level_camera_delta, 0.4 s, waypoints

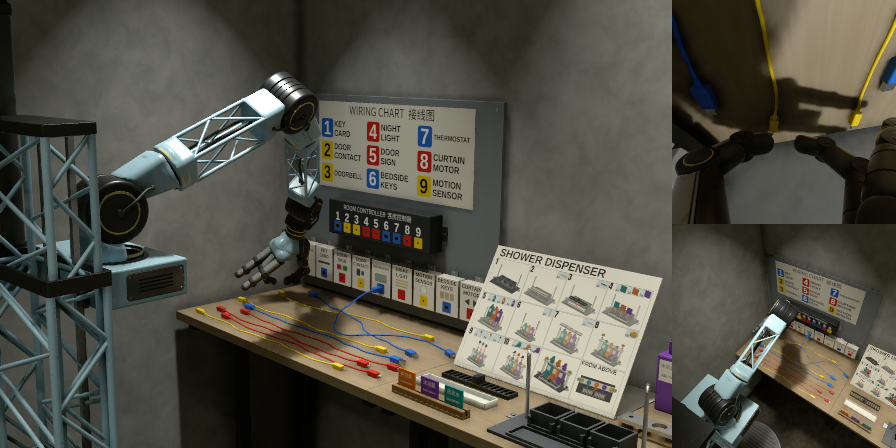R -168 657 2537, -28 90 32, -88 -11 -47, 23, tips 0 -24 158, 30 123 158, 0 22 160, -30 124 158. Base. Camera 700, 0 18 98, 100 0 0

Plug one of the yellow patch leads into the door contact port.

R500500502501498500501t500499499i500502499m500500500r500502498
